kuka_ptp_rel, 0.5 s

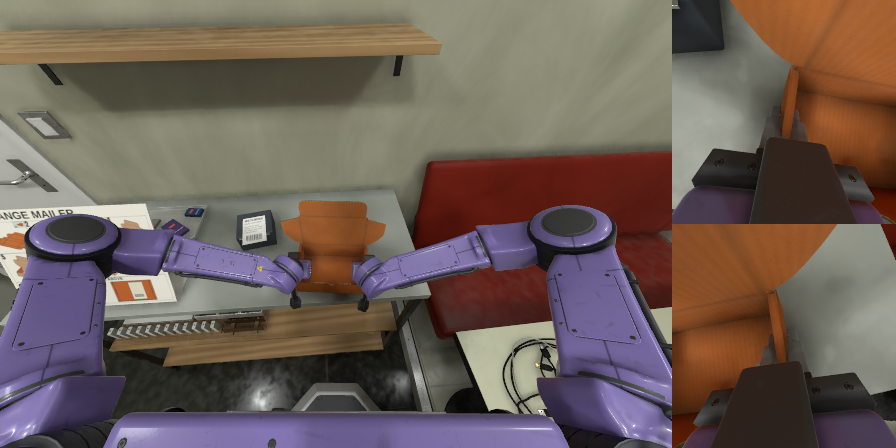R joints 97 28 53 116 -120 -77 134, 490 -96 22, 60 -3 -80, -4 -100 0, 13. L joints 96 36 52 118 -127 -70 124, 499 114 22, 60 -3 -80, -4 -100 0, 13. Torso joints 809. Base. Camera 124 -5 662, 65 1 -76, 0 -100 0

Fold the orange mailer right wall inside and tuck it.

R: PTP_REL {A1 -3.99, A2 -15.73, A3 4.82, A4 -9.11, A5 19.34, A6 -18.12, A7 23.48}
R: GRIP(3.8)
L: PTP_REL {A1 6.42, A2 5.11, A3 -7.75, A4 -7.14, A5 -4.32, A6 28.67, A7 -29.82}
L: GRIP(4.0)
